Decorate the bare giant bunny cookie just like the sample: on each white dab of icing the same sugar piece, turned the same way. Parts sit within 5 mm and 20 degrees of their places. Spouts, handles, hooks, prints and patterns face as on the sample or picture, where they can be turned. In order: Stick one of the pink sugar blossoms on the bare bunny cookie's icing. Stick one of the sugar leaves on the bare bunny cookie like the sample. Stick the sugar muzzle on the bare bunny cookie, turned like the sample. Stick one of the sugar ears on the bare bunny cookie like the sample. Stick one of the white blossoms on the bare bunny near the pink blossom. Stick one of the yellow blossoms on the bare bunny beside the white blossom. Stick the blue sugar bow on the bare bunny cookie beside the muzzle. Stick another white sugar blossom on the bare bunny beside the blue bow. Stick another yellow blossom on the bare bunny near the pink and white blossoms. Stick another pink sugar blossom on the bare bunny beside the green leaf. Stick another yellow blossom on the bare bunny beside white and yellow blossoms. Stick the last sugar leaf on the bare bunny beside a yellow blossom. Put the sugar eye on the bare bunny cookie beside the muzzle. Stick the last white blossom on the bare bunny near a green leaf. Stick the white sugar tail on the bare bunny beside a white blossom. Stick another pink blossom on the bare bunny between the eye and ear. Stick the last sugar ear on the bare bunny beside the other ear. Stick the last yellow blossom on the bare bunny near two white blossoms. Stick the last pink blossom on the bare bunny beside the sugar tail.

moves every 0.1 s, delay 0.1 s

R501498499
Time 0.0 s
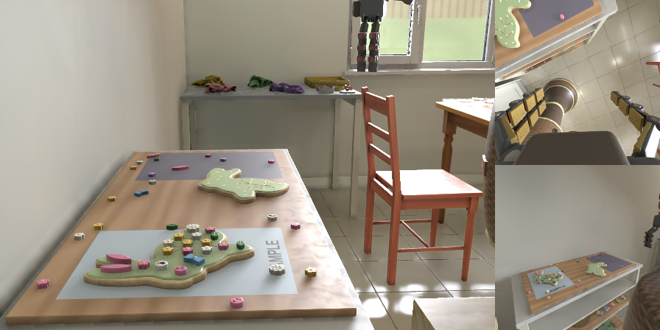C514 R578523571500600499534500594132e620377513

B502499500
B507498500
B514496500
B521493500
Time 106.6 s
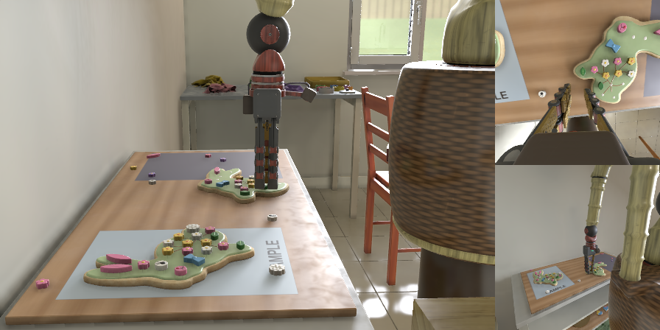C514 R511570496500600501506499600029e543400496

R504501458499504500500
R503502464499503500500
R503505474499502500500
R502506484
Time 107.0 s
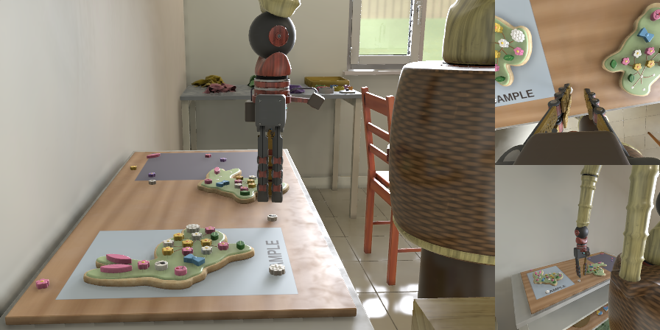C514 R513571478500600501511499599029e544401484

R502504493499501500500
R501501499
hold
hold
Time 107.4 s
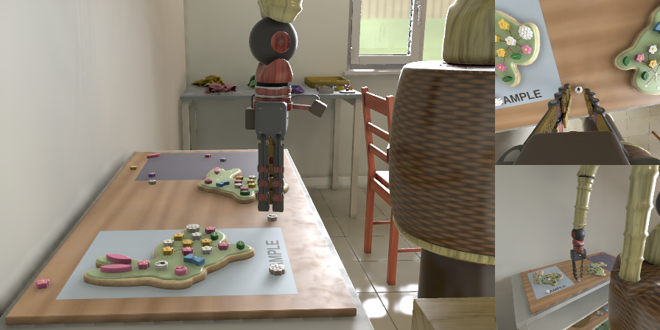C514 R513573474500600501513499599029e543403481

hold
R502503501
R502508503500501500500
R502511503500502500500
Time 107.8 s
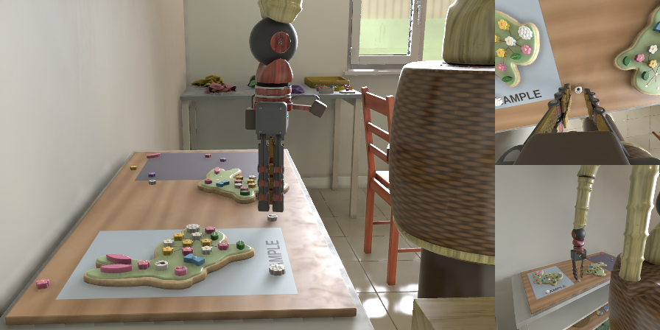C514 R513573474500600500512500599029e543404481

R501510502500501501486
R502508501
R502505501
hold
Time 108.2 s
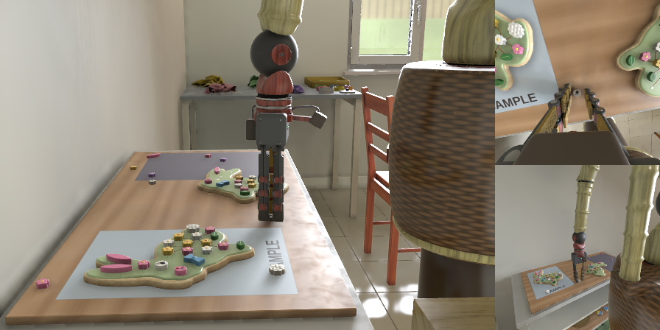C514 R513578475500600500514500599029e540408481

hold
Re489501499
R501498500499500500496
R501499500
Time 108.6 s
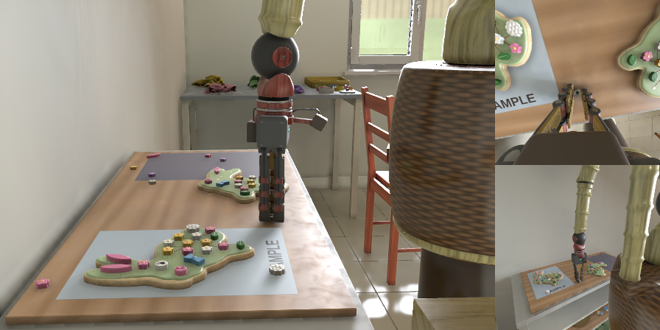C514 R513579475499600500514500599017e539408480

R500498500500500500500
hold
hold
R502490501
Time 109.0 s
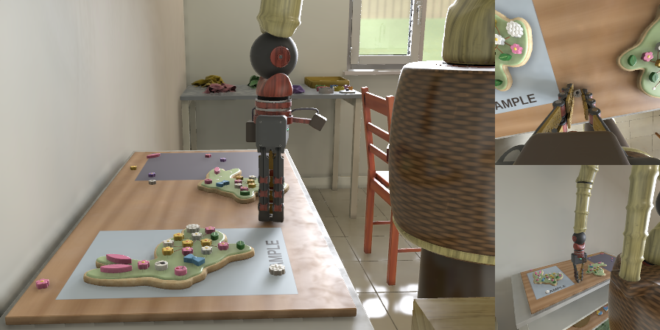C514 R513579474500600500514500599016e539408480

R501482502
R499479505500497500500
R498484510500492500500
R492488518500483500500
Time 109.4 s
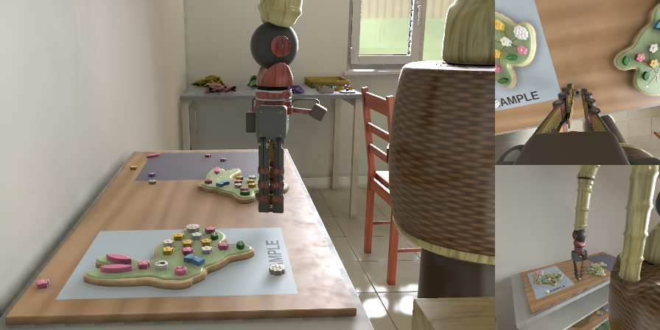C514 R513574475500600500513500599016e541404482

R488491526500475500500
R484493534501469500500
R483495538501465500500
R482496540501462500500
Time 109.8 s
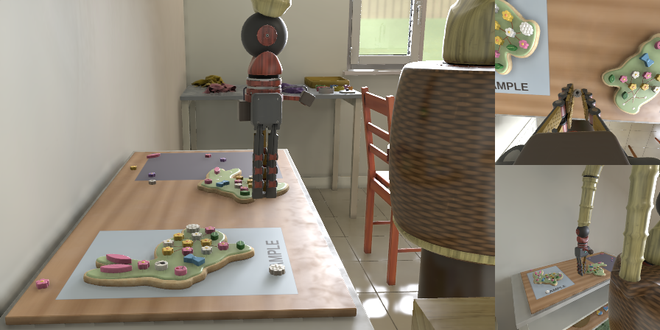C514 R509570483500600499487501599016e541401489

R482496540501461500500
R481496540501462501500
R482497540501462501500
R482498540501462501500
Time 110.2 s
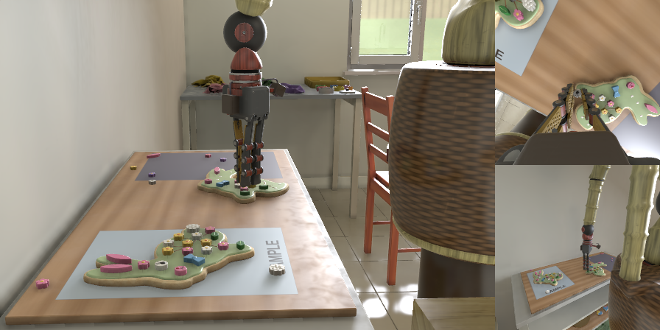C514 R500569501500600499433501575016e539402500

R481498540501462501500
R481498540501462501500
R482499540501462500500
R484499536502465500500
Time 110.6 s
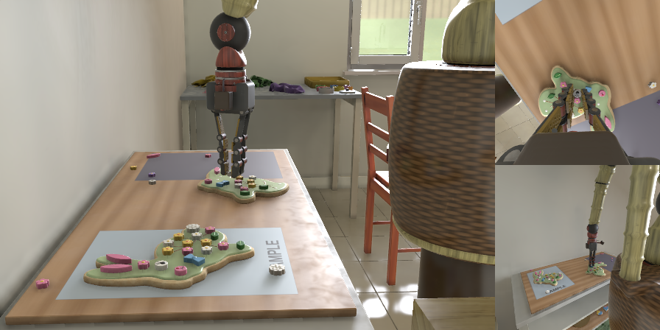C514 R493569515500600499407500537016e536405511

R486499531501470501500
R491500522501479501500
R494501514501487501500
R498501506501494500500
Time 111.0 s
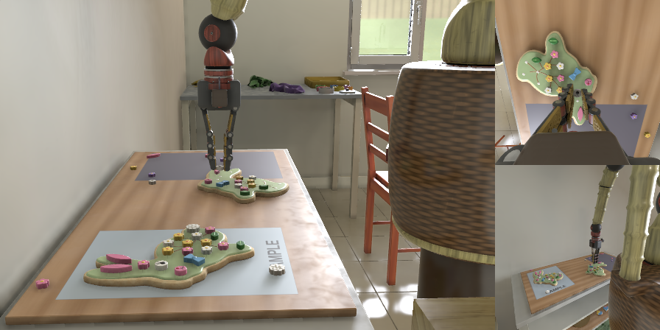C514 R486570530500600499401500488016e535408518

hold
R501498500
hold
hold
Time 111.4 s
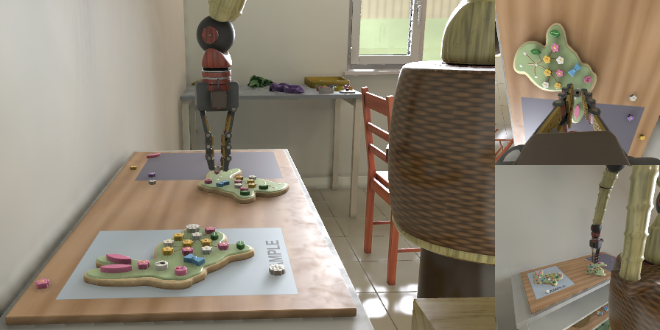C514 R485570531500600500401500483016e534409519

hold
R500503501
R499508501
R500510500
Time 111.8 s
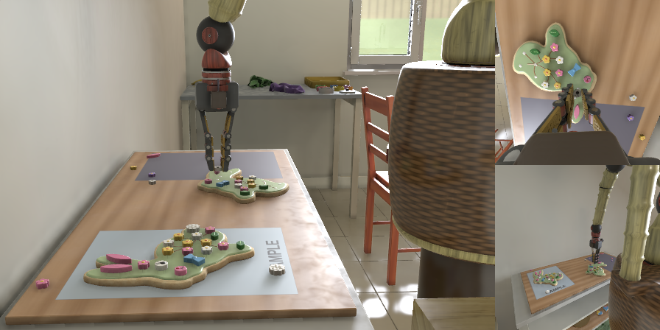C514 R485571531500600500401500483016e534409519

R500509500
R502507500
R502504501500500501510
R501501501500500501505
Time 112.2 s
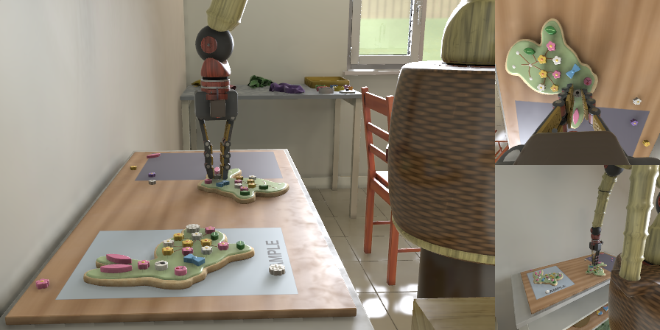C514 R484576531500600500401500483016e532413519

hold
hold
hold
hold
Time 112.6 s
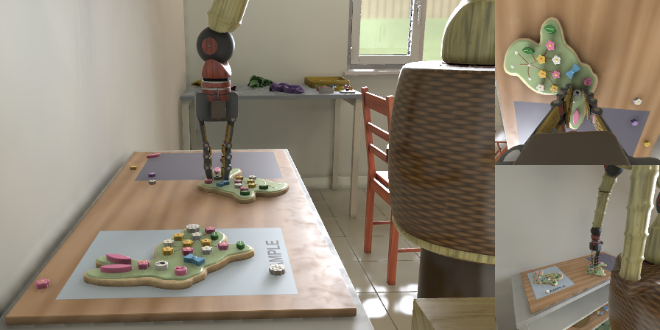C514 R484576531500600500401500483022e532413519

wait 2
R502492500
R501486500500500500505
R496484501500499500500
R492488501500498499500
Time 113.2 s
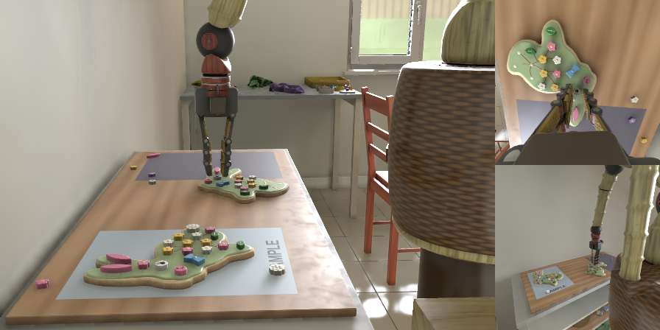C514 R484573531499600500401499483022e533411519

R481492502500496500500
R471494502500494500500
R462496503500492500500
R457496503500491500500
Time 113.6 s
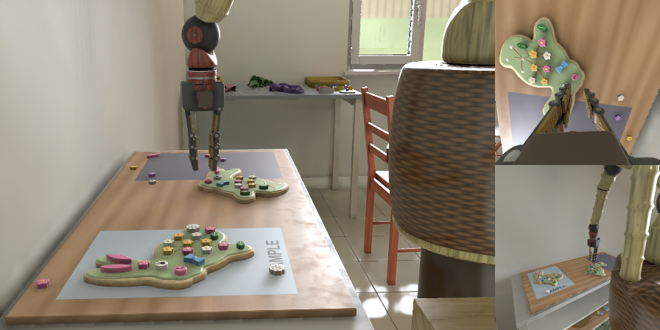C514 R475570532500600500403500477027e531412518

R456497503500491500500
R456498503500491501500
R461500504500492501500
R467502503500493501500
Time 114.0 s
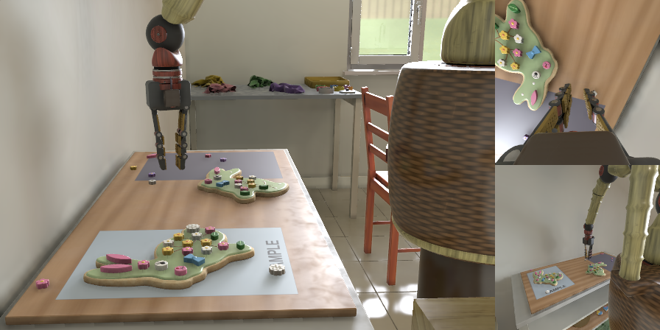C514 R456570533501600500407501464027e524419518

R477504502500495501500
R485505501500497501500
R495503501
R499500501
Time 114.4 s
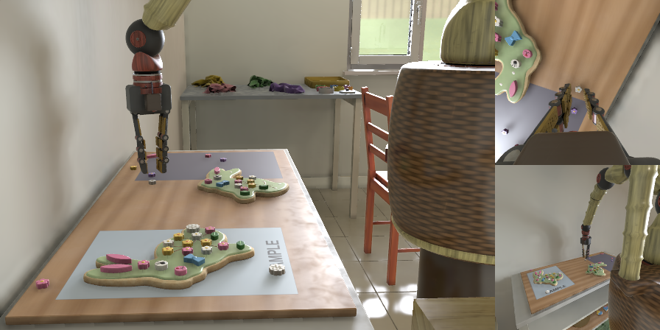C514 R447572533501600500409501459027e519427518

hold
hold
hold
R501503501500499500500
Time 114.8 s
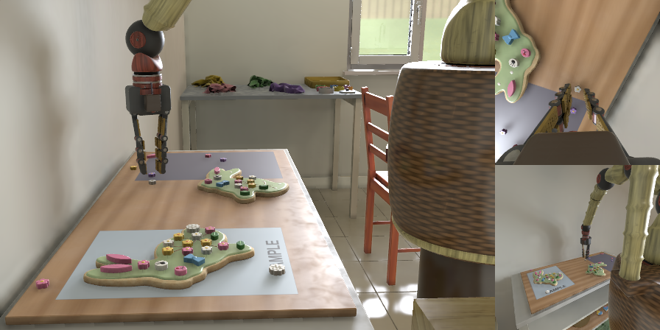C514 R447573534500600500409500459027e519427518

R501508501
R501511500
R501510500499500501485
R501507500
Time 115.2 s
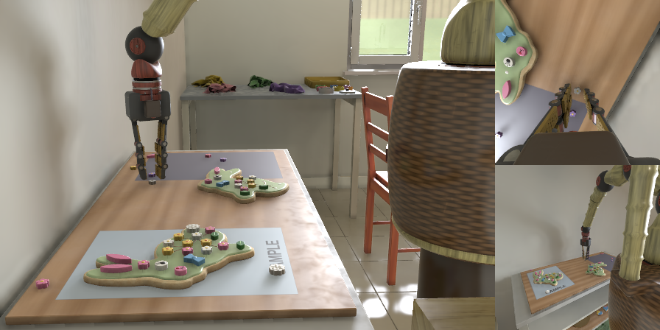C514 R446577534500600500409500458027e518430519

R502504501
R501501501
hold
hold
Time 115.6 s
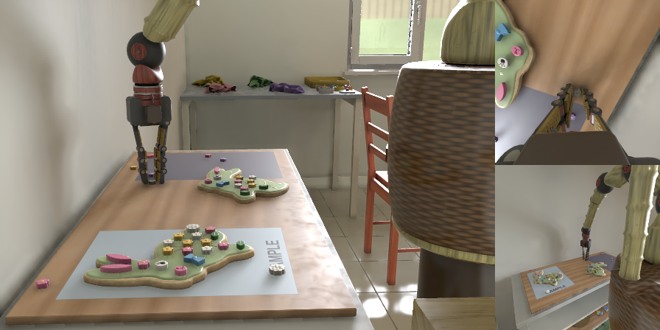C514 R446579534500600499409499458017e517432519

hold
R502490500
R503481500501499500495
R506478499501499500504
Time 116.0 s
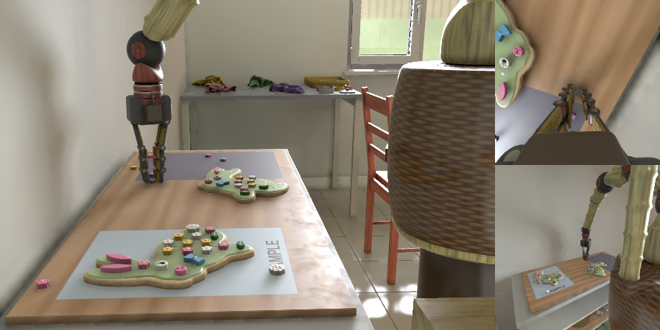C514 R446577534500600500409499458015e518431519

R513483498
R525489495499499500500
R535491493499498500500
R546493491500497499500
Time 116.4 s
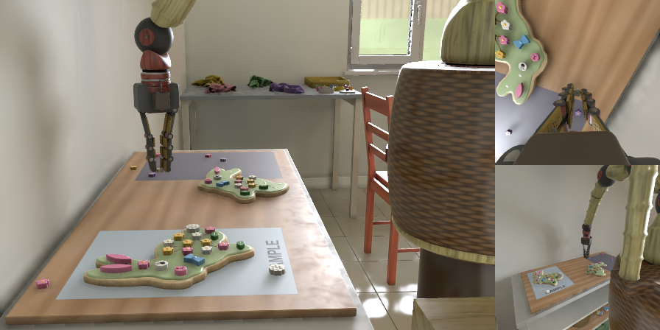C514 R453571532499600500410499456015e521423518

R551494490500496499500
R554496489500496499500
R553497489500496499500
R553498490500496499500
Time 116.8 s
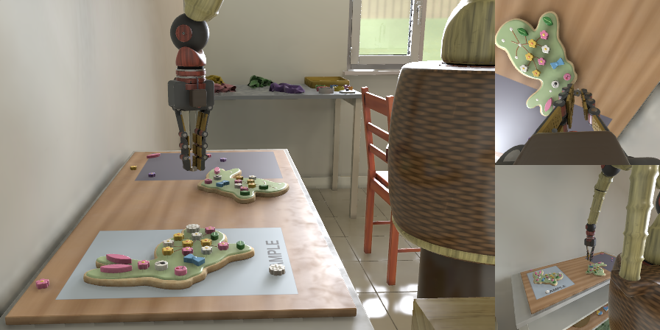C514 R473569528499600500413499452015e529413516

R553499490500496499500
R554499489499497500500
R553499489499497500500
R548499490500497499500
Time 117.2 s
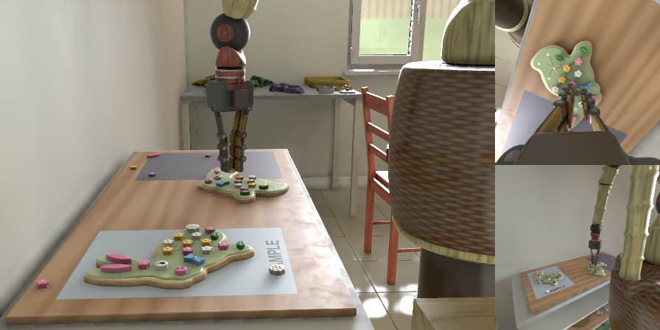C514 R492569524499600500415499447015e537405514

R541500492500497499500
R529501494500498499500
R519502497
R509501499
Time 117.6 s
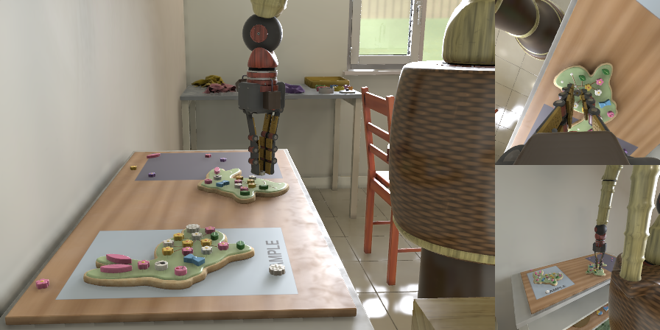C514 R510570520500600500417500444015e543401513

hold
hold
hold
hold
R501503501
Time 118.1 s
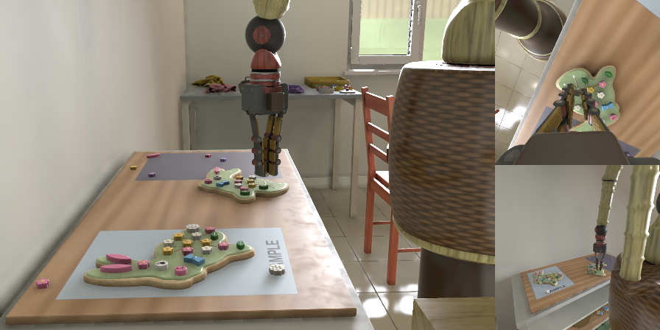C514 R511570520500600500417500444015e543401513

R501507501500501500500
R502510501
R502509501500501501500
R502507500
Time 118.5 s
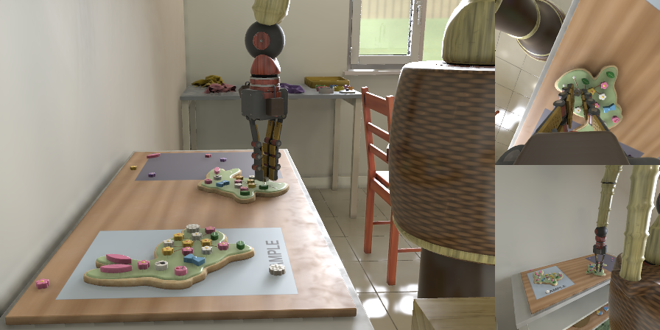C514 R511574520500600500416500445015e541404514

R501504500500500500510
R501502500500500500505
hold
hold
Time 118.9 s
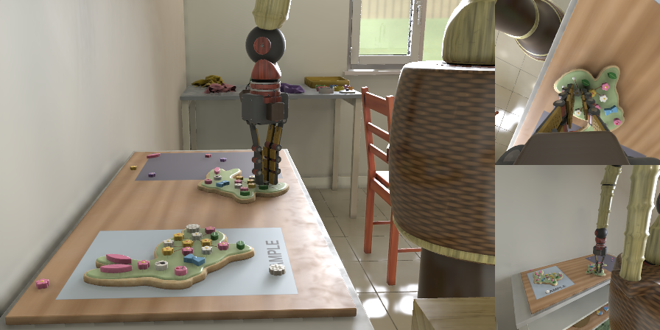C514 R511576520500600500416500445015e540406514

hold
hold
hold
hold
R501492501
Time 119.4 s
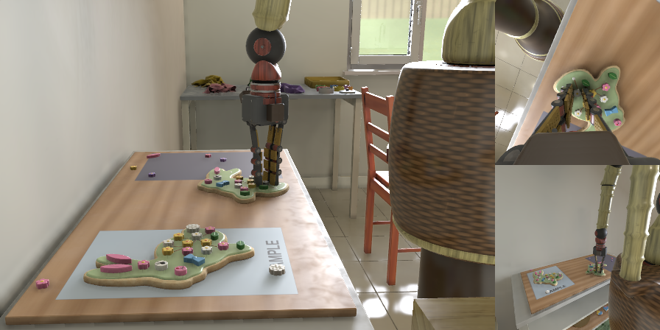C514 R511576520500600500416500445020e540406514

R501486500500500500512
R501484495
R502488488
R502492476
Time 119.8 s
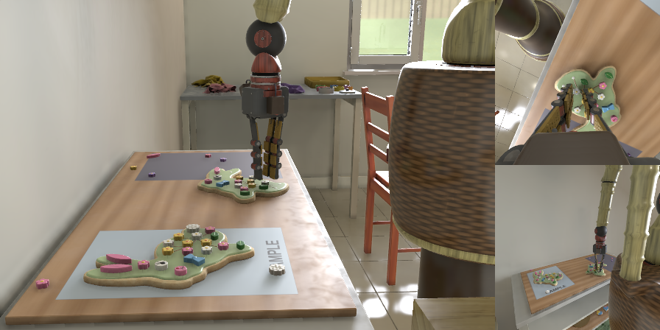C514 R511572518500600500416500445020e542403513

R501493465
R501494455
R502496449499501500500
R503497447
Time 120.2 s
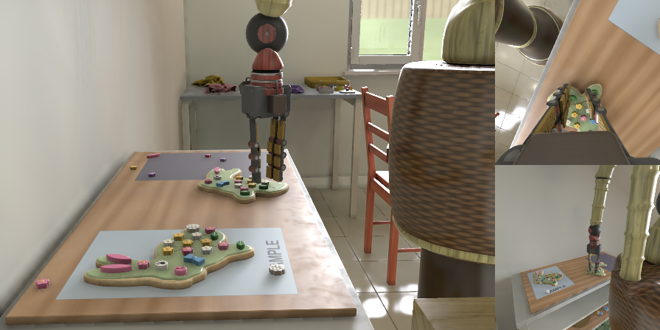C514 R511570503500600501416500445032e543400503

R502497447
R502497447499501500500
R502498446
R502498446
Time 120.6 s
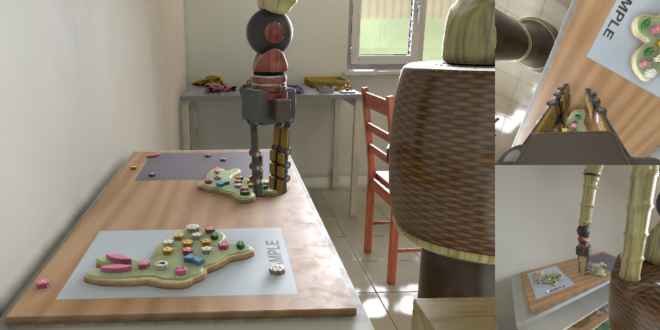C514 R512569481500600501415501447032e543400488

R502498446
R502498446499501500500
R502499446
R502499446
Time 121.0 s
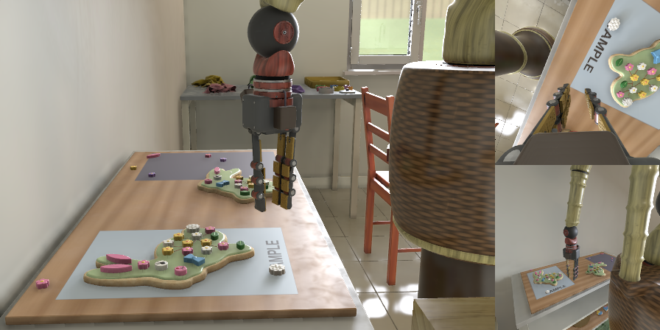C514 R512569459500600501415501448032e545401473

R502499446
R501500446498501500500
R501500447
R502502452
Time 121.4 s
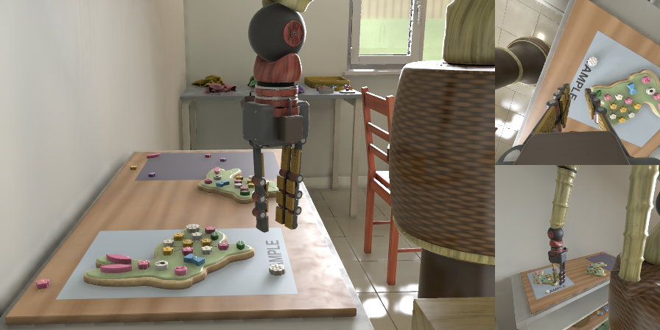C514 R512570437500600501414500448032e548403460

R502503459
R501505471
R501506482499501500500
R501504492
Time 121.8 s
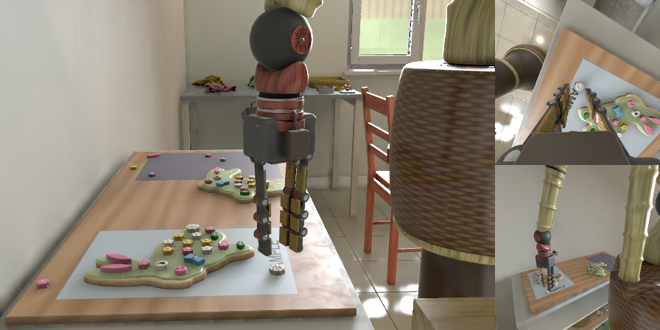C514 R512571423500600501414500448032e550407450

hold
hold
hold
hold
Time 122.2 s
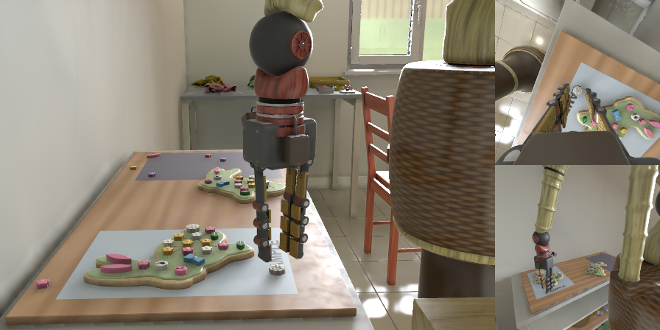C514 R512573421500600500414500449032e549409448

R501503501500499500500
R500508502500498500500
R500511503
R500510502500499501486
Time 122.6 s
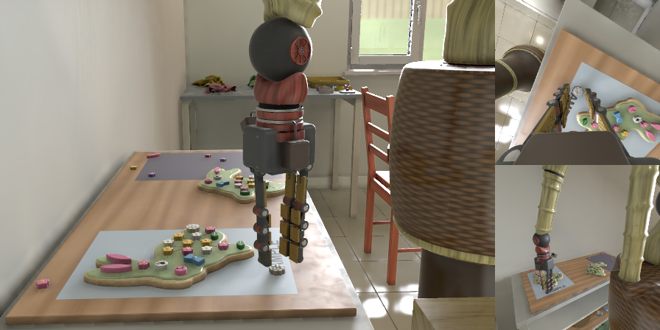C514 R512575421500600500415500448032e549410448

R502508501
R502505500
hold
Re493503497
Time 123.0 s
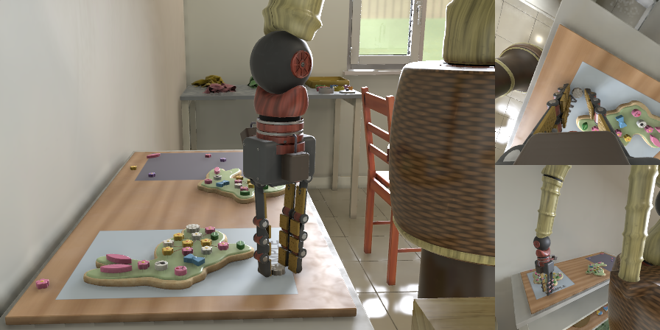C514 R512579421500600500415500447029e547413447

hold
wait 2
R501498501500500500495
R501497501
R501489500
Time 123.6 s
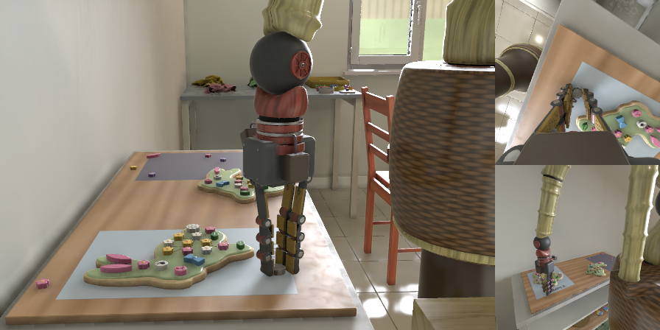C514 R512579421500600500415500447022e547413447

R501482501
R502480506
R503484513500499500500
R503488525500497500500
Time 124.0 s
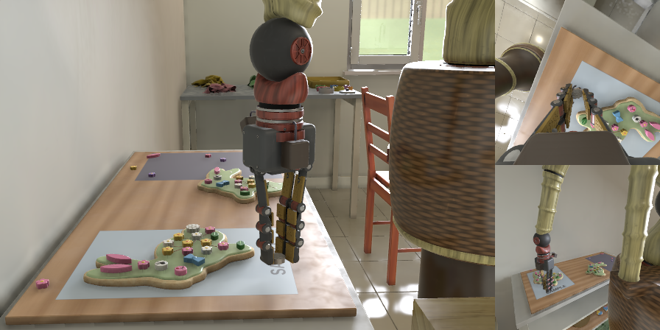C514 R512574422500600500415500447022e549409448

R502490536500496500500
R504493547500495500500
R505495553500494500500
R506496555501494500500
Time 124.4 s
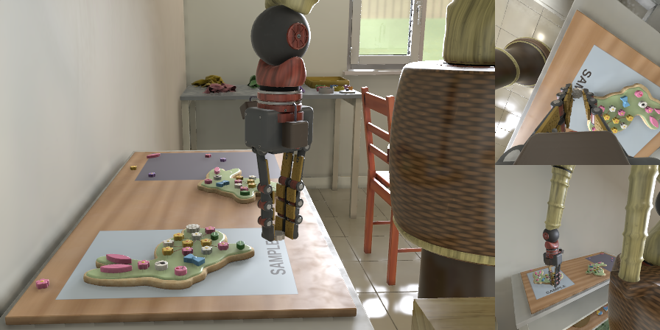C514 R513570435500600499418499443022e548404457

R505496555501494500500
R506497555501493500500
R505498555501493500500
R505498555501494500500
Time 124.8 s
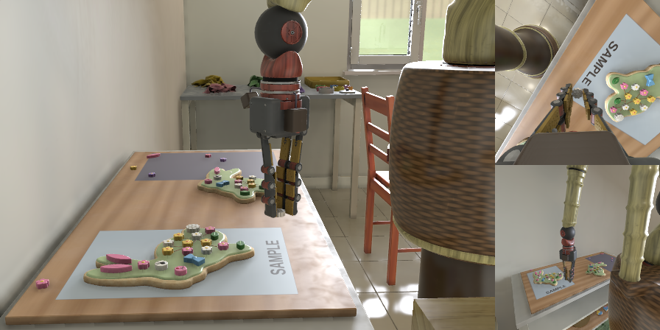C514 R515569457500600499424499435022e546400471

R505498555501494500500
R505499555501494500500
R505499555501493500500
R505499556501493501500
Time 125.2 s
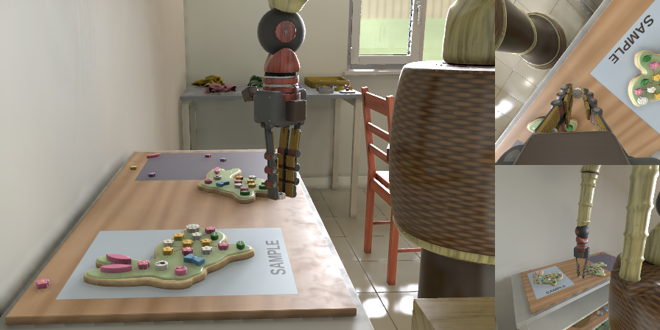C514 R517569480500600499430499429022e545399486

R505499556501494501500
R505499556502494500500
R505499555502494500500
R505500550501494500500
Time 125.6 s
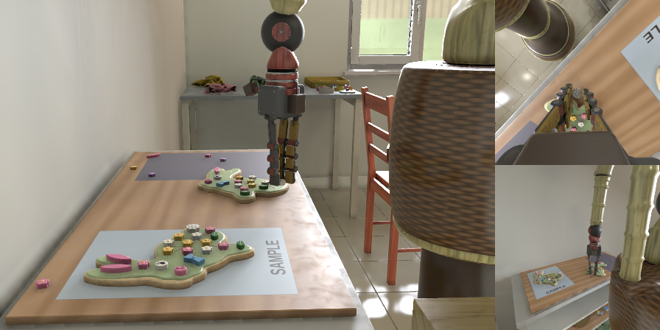C514 R518569502500600499436499423022e545399501

R504500543501495500500
R502501531501496500500
R502502520
R501501509501499500500
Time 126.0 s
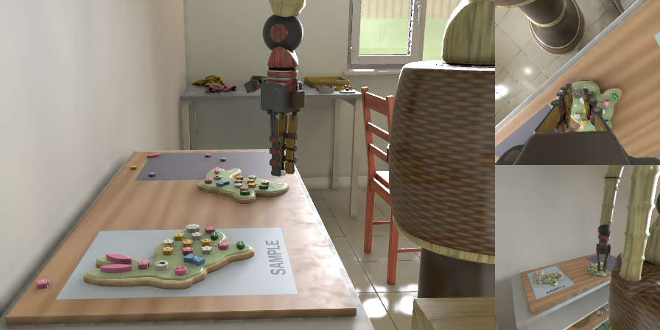C514 R519570519500600499442499418022e546399514

R501499503
hold
hold
hold
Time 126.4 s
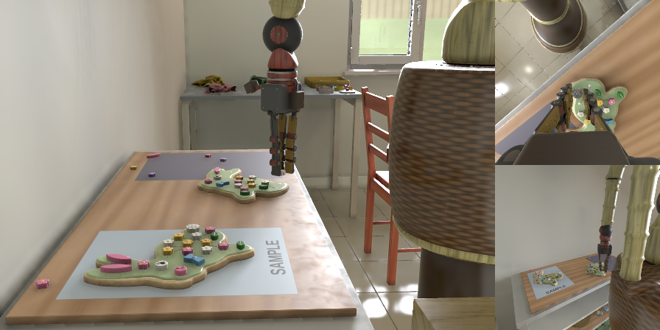C514 R520570521500600500443500418022e546400515

R501503500
R500508500
R500511500
R500509500
